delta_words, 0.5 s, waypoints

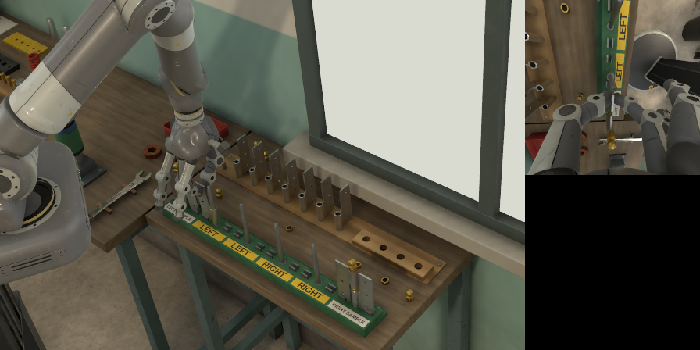R -311 1237 1410, -5 99 -9, -68 -10 -73, 0, tips 0 -12 175, 30 94 177, 0 8 177, -30 95 176. Camera 1365, -9 65 75, 99 14 0

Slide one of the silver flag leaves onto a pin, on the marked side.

R down 2 tipaway 0 open 7t500494500i500501500m500505501r500500500
